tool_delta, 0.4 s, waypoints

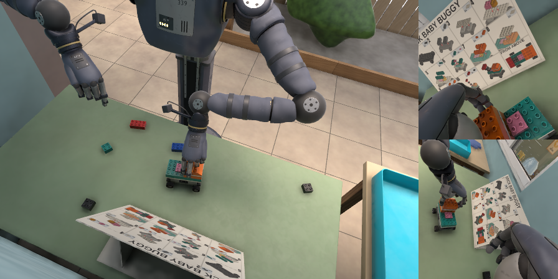R -278 549 537, 0 100 0, 62 0 -78, 28, tips 15 17 124, 15 76 126, 7 44 74, -10 40 66, -21 39 60. L -12 758 443, 0 100 0, 13 0 99, 58, tips 15 -7 124, 23 -81 125, 6 -80 125, -10 -42 56, -22 -41 51. Base. Camera 883, 6 81 59, 100 -8 0

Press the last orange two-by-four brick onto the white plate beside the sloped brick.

R500501500500500500501t500499500i500501500m500500500r500500500l500500500 L499500497500500501485t501479498i499510499m500512497r500499499l500499500 B500500500
